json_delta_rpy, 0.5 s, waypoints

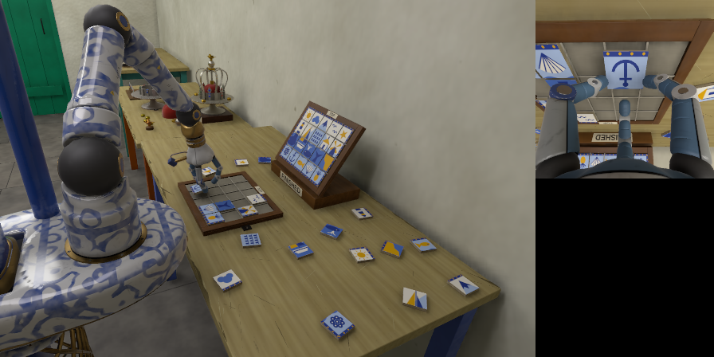R 377 341 53, 19 -1 -98, 49 87 9, 46, tips 0 -35 146, 31 19 147, -19 11 144. Base. Camera 91 -673 626, 40 79 -47, 90 -43 4

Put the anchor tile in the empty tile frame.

{"arm": {"position": {"x": -1.7, "y": -1.1, "z": -15.6}, "rotation": {"roll": 1.2, "pitch": 5.3, "yaw": 0.9}, "grip": 0.22, "thumb": {"thumb_x": 0.0, "thumb_y": 2.0, "thumb_z": -1.0}, "index": {"index_x": -2.0, "index_y": -4.0, "index_z": -1.0}, "middle": {"middle_x": 0.3, "middle_y": -0.2, "middle_z": -0.1}}, "base": {"forward": 0.1, "left": 0.0, "turn_left": 0.0}}
